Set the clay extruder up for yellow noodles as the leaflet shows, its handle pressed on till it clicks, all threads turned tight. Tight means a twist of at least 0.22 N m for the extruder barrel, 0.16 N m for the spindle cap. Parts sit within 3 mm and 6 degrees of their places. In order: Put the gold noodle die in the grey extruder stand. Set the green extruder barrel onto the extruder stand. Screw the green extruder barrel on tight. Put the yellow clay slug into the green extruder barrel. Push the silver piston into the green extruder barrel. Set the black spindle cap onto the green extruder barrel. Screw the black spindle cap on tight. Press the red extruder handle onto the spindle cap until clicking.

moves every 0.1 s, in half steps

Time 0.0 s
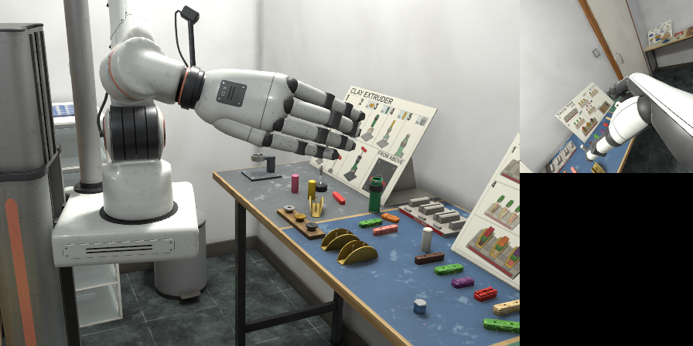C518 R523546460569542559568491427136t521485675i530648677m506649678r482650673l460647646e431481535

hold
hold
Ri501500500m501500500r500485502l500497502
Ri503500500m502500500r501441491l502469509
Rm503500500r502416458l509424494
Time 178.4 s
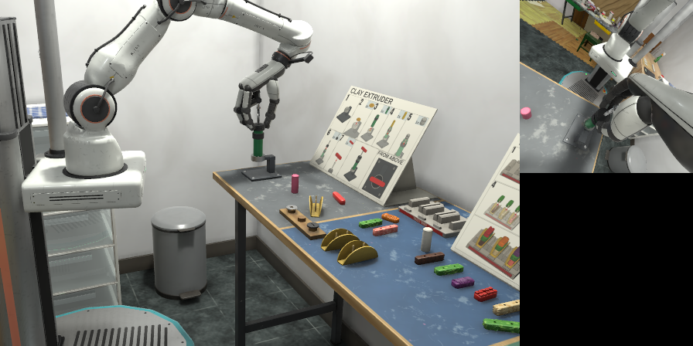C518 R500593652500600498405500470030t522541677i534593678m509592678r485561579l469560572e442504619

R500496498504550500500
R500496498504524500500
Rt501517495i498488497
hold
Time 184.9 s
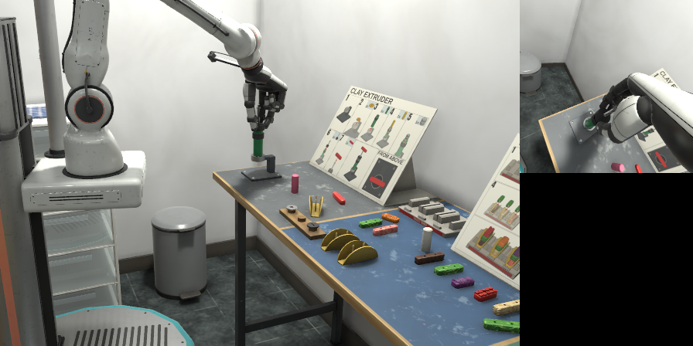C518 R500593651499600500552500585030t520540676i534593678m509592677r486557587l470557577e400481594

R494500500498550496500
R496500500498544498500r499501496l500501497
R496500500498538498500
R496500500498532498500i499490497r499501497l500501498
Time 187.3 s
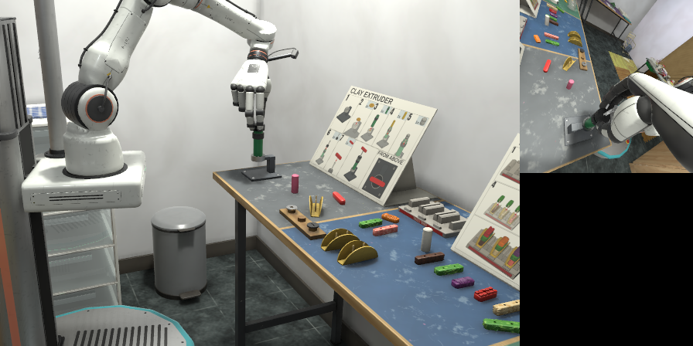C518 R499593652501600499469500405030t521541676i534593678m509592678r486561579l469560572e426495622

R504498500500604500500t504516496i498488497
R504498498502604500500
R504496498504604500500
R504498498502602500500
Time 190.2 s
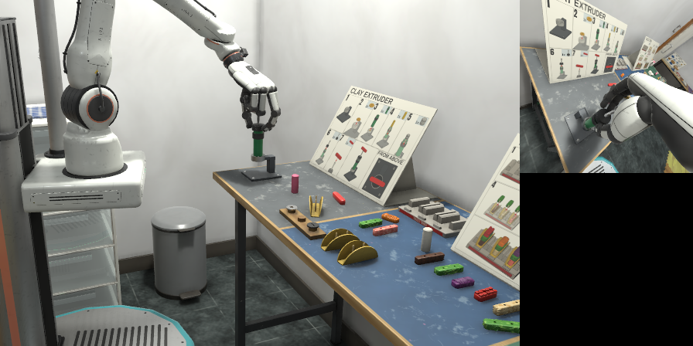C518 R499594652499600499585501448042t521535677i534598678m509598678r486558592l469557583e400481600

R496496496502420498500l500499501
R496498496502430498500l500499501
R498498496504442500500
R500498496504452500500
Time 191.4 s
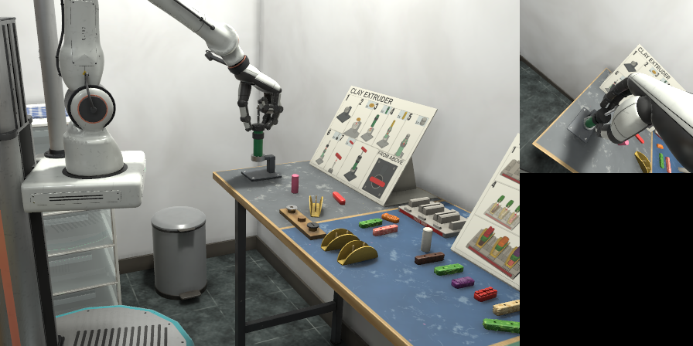C518 R499593651500600499583500556042t521535677i534598678m509598678r486557594l470556584e391480591

R500498498502468500500
R500498498502464502500
R500498500502458502500
R502498500502454502500
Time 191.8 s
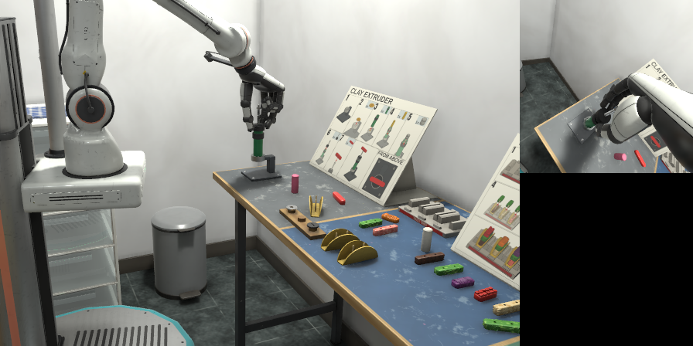C518 R499593651500600499563501578042t521535677i534598678m509598678r486557594l470556584e396480593

R502498498502446502500
R500500498502436502500
R500500498502428502500
R502500498502416502500
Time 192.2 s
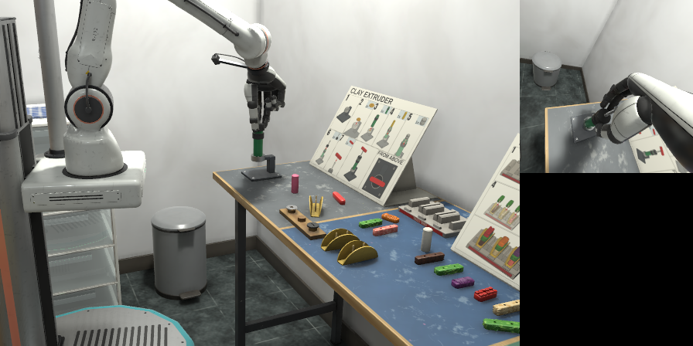C518 R499593651501600499527501596042t521535677i534598678m509598678r486557594l470556584e408482595

R502500498502418504500
R502500498500432506500
R500500498500454504500
R498500500500480504500
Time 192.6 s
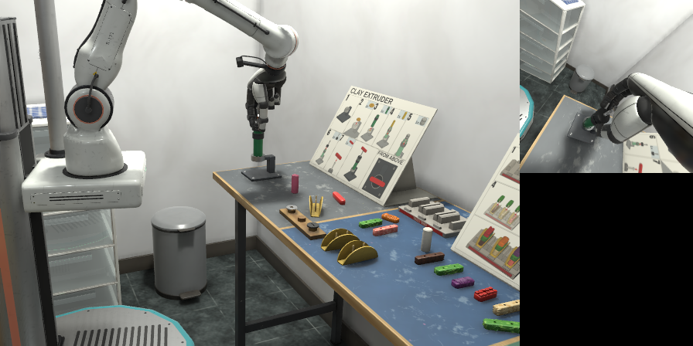C518 R500593651501600500469500595042t521535677i534598678m509598678r486557594l470556584e423487598

hold
R498498498
hold
Rt500506500i500494500m500495500
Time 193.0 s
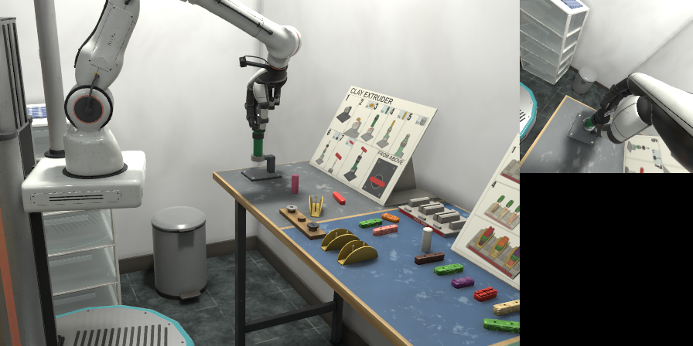C518 R500593651500600500467500595041t521535677i534598678m509598678r486557594l470556584e424488599

hold
R498498498500502500500t500506500i500494500m500495500
Rt500501499i500499499m500495500
R498498498500504500500m500495500
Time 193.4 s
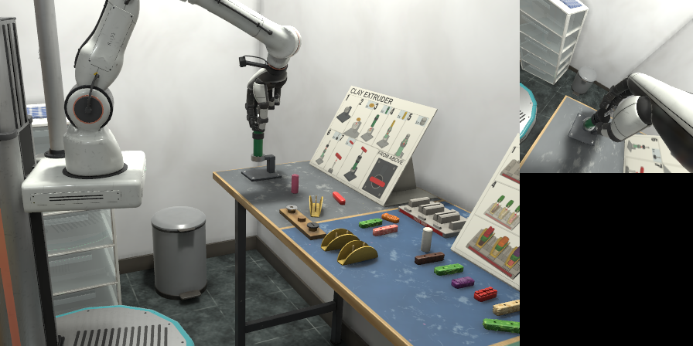C518 R500593651500600500468500595033t521539677i534594679m509593678r486557594l470556584e424488599

R498500498500506500500t501510498i499494499m500497499r500500499l500500499
R498498498500514498500t502520495i499490498m499494497r500500496l500500496
R498498498500530498500t502527493i498486497m499490496l501500496
R496500498500552500500t502520495i498490498m500493497r500500496l501501496
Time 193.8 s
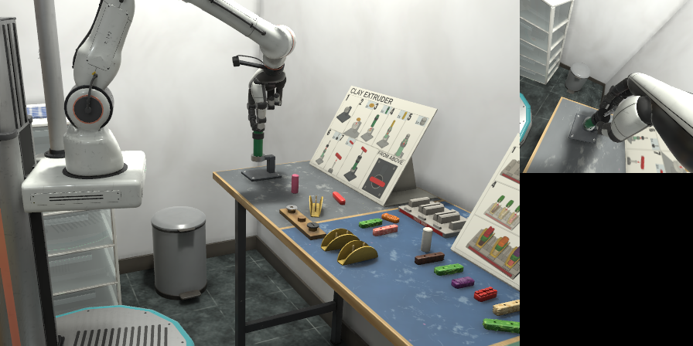C518 R500593651499600500486500599030t520541677i534592678m508591678r486557590l470556581e420486598

R496500498500574500500t503521494i498489497m500492497r500500496l501501496
R496500498500586498500t504524493i498488496m500491496r500500496
R494500500500580496500t504526492i498487496m500490496r500501496l500501497
R494500500498570496500r500501496l500501497
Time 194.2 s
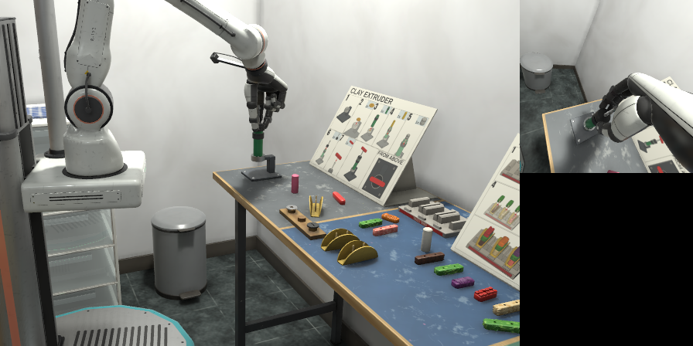C518 R500593651499600500545500589029t520541676i534592678m509592677r486557586l470557577e404481594

R496500500498558496500r500501496l500501497
R496500500498550498500r499501496l500501497
R496500500498544498500
R496500500498538498500t506525492r499502498l500501498
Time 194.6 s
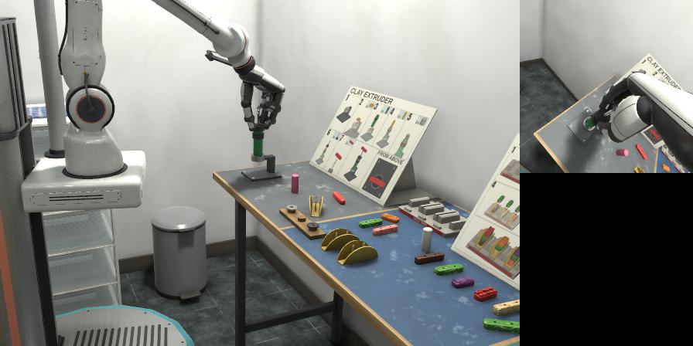C518 R500593651499600500573500569029t519541676i535592678m509592677r486558581l469559573e394480592

R496500500498534498500
R496500498498530498500
R496500500498528498500t505525493r500502499
R496500500498528500500
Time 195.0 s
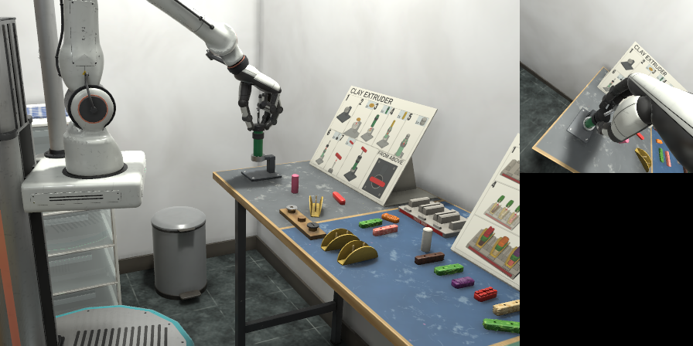C518 R499593651500600501588500547029t520541676i535592678m509592677r486560580l469559572e390480591

R496500500498528500500
R498500500498528500500
R498500500498532500500
R498500500498534500500
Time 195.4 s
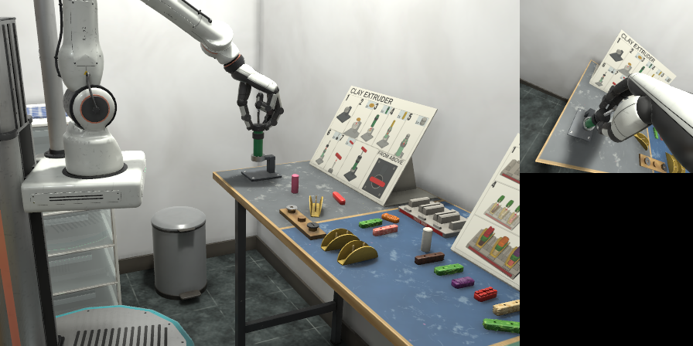C518 R499593651500600501597500525029t520541676i535592678m509592677r486561580l469559572e390480591

R498500500498538500500
R498500500498546500500t506525493i497486496m499489496
R498500500498554500500
R500500500496568500500
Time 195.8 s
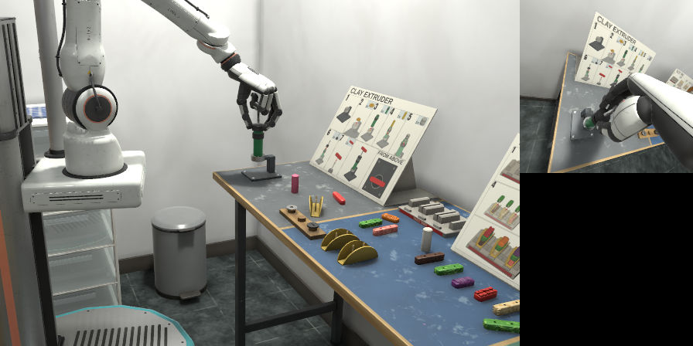C518 R499593651500600501599500487029t521541677i534593678m508592677r486561580l469559572e392480593

R500498500496580500500
R500498502496590500500
R502498502498596500500
R502498502498600500500
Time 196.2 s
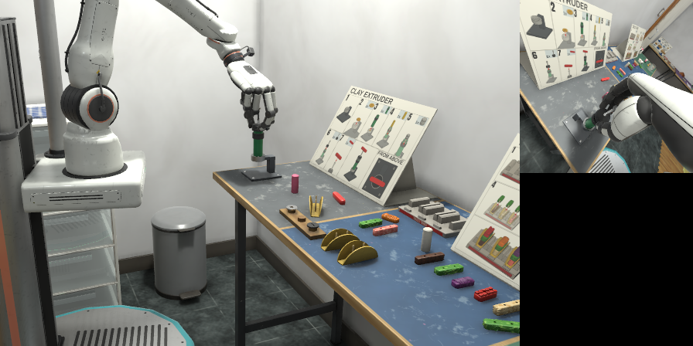C518 R499593651501600501567500426029t521541677i534592678m508591677r486561580l469559572e404483605

R502498502498604502500
R502498502498606502500
R504498502498604502500
R504498500500604502500
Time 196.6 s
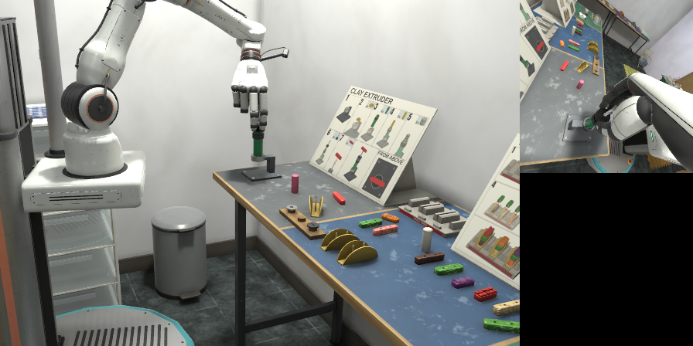C518 R499594652501600500493500400029t521542677i534593678m508592677r486561580l469559572e421492620

R504498500500604502500
R502498500500604502500
R502498498502604502500
R502498498502604500500
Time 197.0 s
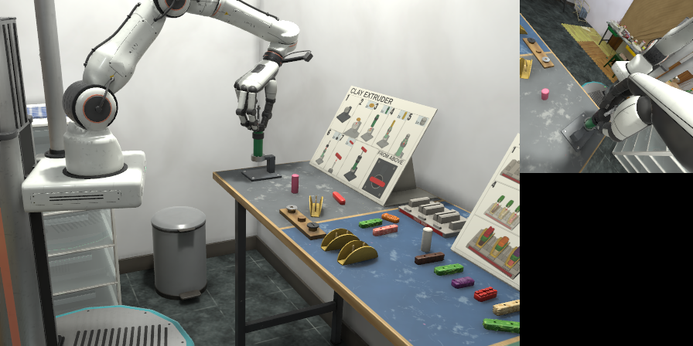C518 R499594652501600499430500428029t519542676i534593678m508592678r486561580l469559572e437502623

R500498498502604500500
R500498500504590500500t510524493m500488495
R500498498504568500500t515523493i496486496
R500496496504542500500
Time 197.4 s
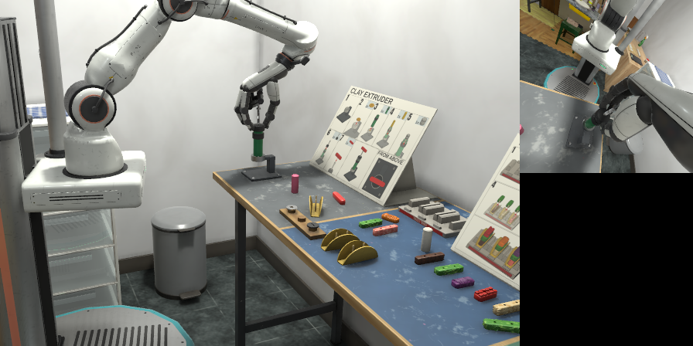C518 R499594652500600499401499489026t512544675i534593678m509590676r486561580l469559572e443504618

Rt519523493i496484495
R502496494
Rt520523493m499492497
hold
Rt521523493
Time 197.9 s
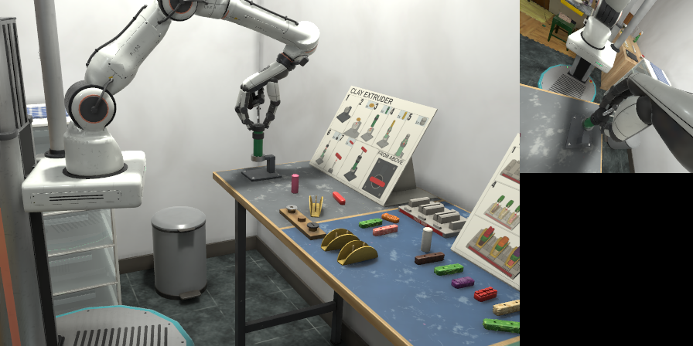C518 R500594652499600500400499492026t514544676i534593678m508589676r486561580l469559572e443503617

hold
hold
R500498494500518500500
R500498494500530500500
R500498492500522498500i496482495m500494498
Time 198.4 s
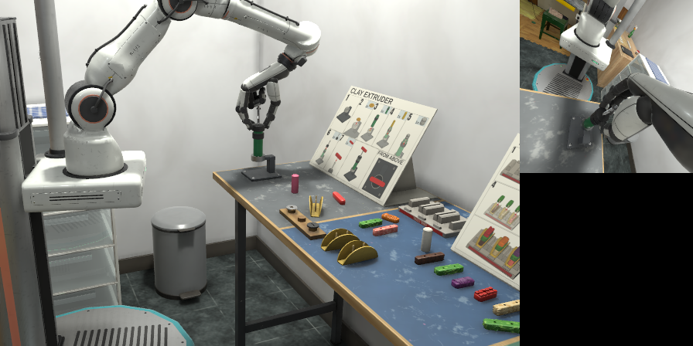C518 R500594653499600500400499499025t515544676i535593678m508588676r486561580l469559572e443503615

R500498492
hold
R500498490500504500500
hold
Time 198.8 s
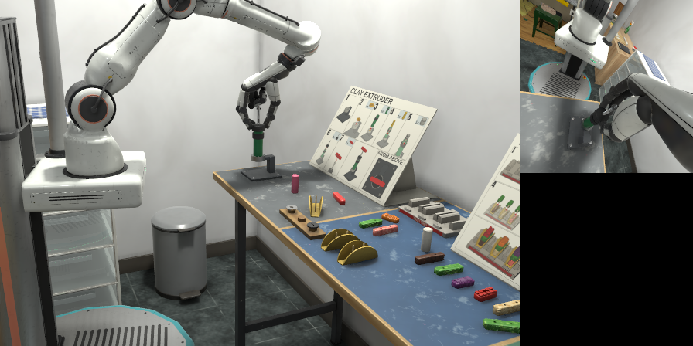C518 R500594653500600500400500505025t515544676i534593678m508587676r486561580l469559572e443502615

hold
Rt510512497i498490497m500498499
R500496490t500499500i500499500m500499500
Ri500501500m500501500
R500492492t501499500i500502500m500502500
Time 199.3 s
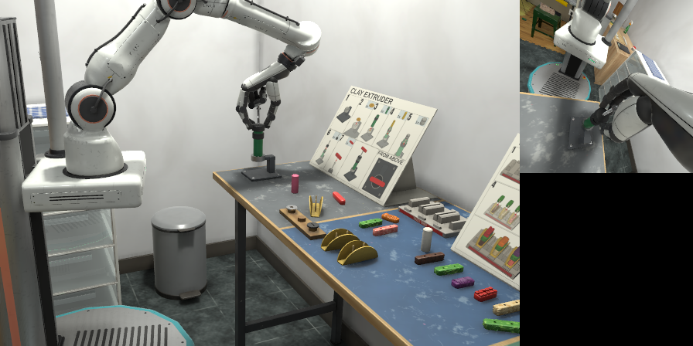C518 R500593652500600500400500506028t513542676i534595679m508588676r486561580l469559572e442502614

R500478494500502496500t501499500i500502500m500502500
R498458496500500494500t501498500i500502500m500502500
R496434498500500492500t503493501i500505500m501506500r500499502l501498504
R496418500498500490500t505493501i500503500m501507501r500497509l500498505
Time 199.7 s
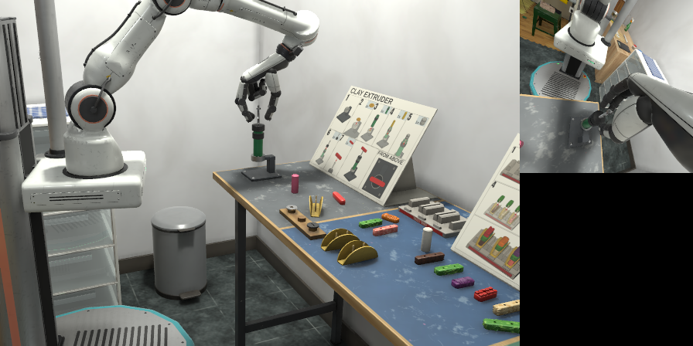C518 R500587652503600500400503506032t515540676i534597679m508591676r486561580l469559572e439499613

R496404498498500490500i500501499m501506501r500499507l501498509
R500402494496500490500t504498500r500499504l501498506
R521436473487496486500r500500503l500500504
R544476452479492483500l500500503
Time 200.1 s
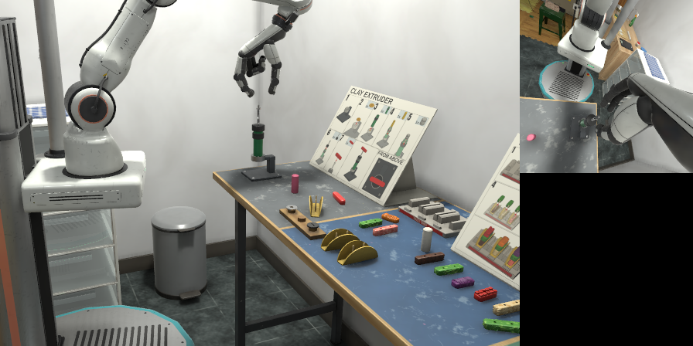C518 R502566649514599496401514504043t521534676i534599678m509598677r486558588l469556581e433495611

R550500444475492483500r500500503
R548508446475492481500r500500503
R542514453479492485500r500500503l501499501
R535516461480492489500r500499502l501499501
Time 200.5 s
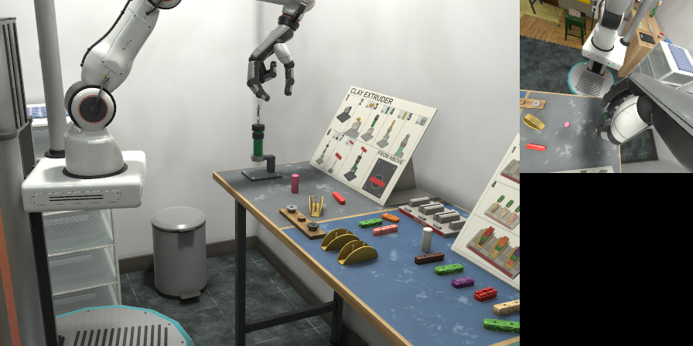C518 R513567637526595481404526495043t521534676i534599678m509598677r486558592l469556584e435496612

R527518471484492493500r500499502
R519520479488492496500
hold
R502502496
